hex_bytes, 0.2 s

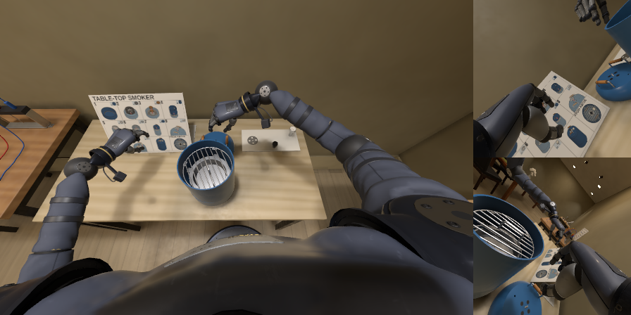R -72 476 399, -39 92 6, -89 -37 -26, 27, tips 15 16 125, 16 73 126, 6 43 75, -10 40 66, -22 39 60. L -380 529 381, 11 82 56, -42 55 -72, 27, tips 15 -17 124, 16 -73 125, 6 -44 74, -10 -40 66, -21 -39 60. Base. Head -10 60. Camera 738, 0 87 50, 100 0 0

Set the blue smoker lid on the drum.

6976579F984B6CF935CCD7FF8137F98017DE7FA8008008008008008008008008009B16B699782F8F1A98CD88007F17FA7FA82C7FA800800800800800800800800800800800800800800
